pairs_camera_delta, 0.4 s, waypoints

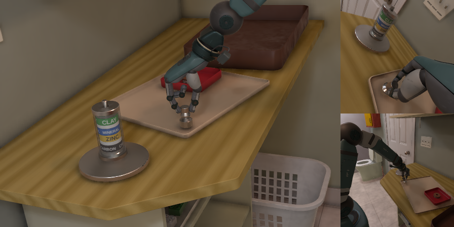R 32 -15 1236, 10 90 42, -99 5 14, 8, tips 15 28 124, 16 60 125, 7 44 71. Base. Camera 565, -10 -90 -42

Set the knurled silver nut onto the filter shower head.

position x=-23 y=-52 z=-41 rotation rx=-0.4 ry=+0.1 rz=+0.1 grip=-8 thumb thumb_x=+1 thumb_y=+16 thumb_z=-4 index index_x=+2 index_y=-15 index_z=-5 middle middle_x=+0 middle_y=+0 middle_z=-5 | base forward=+0 left=+0 turn_left=+0.0
